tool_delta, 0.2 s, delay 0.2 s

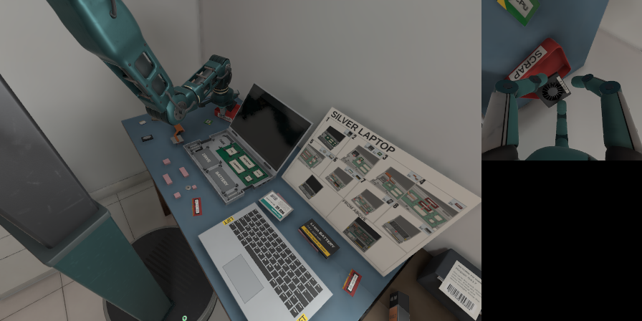R -27 531 871, 10 67 73, 3 -74 67, 50, tips 0 -36 152, 23 14 151, -33 19 153. Base. Camera 1419, 6 72 69, 100 -8 0

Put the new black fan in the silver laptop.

R511459456505550446485t500507498i500500500m510496498 B500500500
